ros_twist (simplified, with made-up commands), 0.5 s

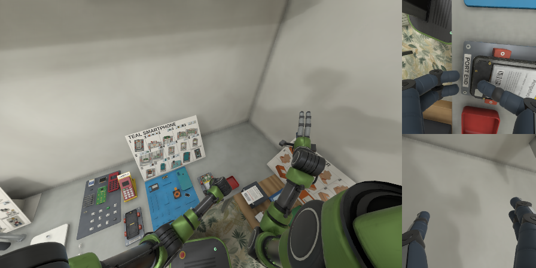R 500 -538 1274, 87 -46 20, -3 34 94, 126, tips 0 -75 146, 12 74 147, -12 74 147. L 398 -147 790, -14 -4 -99, 95 28 -15, 25, tips 0 21 128, 12 -22 131, -12 -22 131. Base. Camera 111 -12 1707, 67 -9 -73, -13 -99 0

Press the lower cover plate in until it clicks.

right_twist: {linear: {x: 0.000, y: 0.000, z: 0.000}, angular: {x: 0.00, y: 0.00, z: 0.00}}
right_gripper: {position: 0.126}
right_thumb: {thumb_x: 0.000, thumb_y: 0.000, thumb_z: 0.000}
right_index: {index_x: 0.000, index_y: 0.000, index_z: 0.000}
right_middle: {middle_x: 0.000, middle_y: 0.000, middle_z: 0.000}
left_twist: {linear: {x: 0.000, y: 0.001, z: -0.001}, angular: {x: 0.00, y: 0.00, z: 0.00}}
left_gripper: {position: 0.030}
left_thumb: {thumb_x: 0.000, thumb_y: 0.007, thumb_z: 0.006}
left_index: {index_x: 0.000, index_y: 0.000, index_z: 0.000}
left_middle: {middle_x: 0.000, middle_y: 0.000, middle_z: 0.000}
cmd_vel: {linear: {x: 0.000, y: 0.000}, angular: {z: 0.000}}
